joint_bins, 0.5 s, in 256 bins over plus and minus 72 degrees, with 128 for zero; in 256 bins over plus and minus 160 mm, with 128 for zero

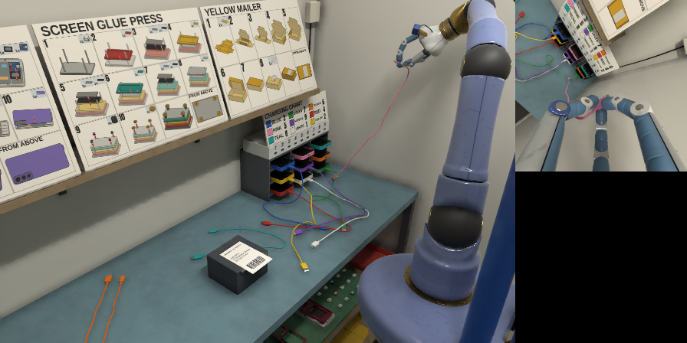R joints 73 17 5 65 45 80 -9, 407 -415 475, 76 1 -65, 33 -86 38, 8, tips 0 -13 146, 8 5 143, -12 7 146. Torso joints 460. Base. Camera -132 875 759, 59 -67 -45, -75 -66 0

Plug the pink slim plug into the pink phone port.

134 124 124 132 126 135 122 0 127 128 128 129 129 129 128 127 128 128 128 128 128
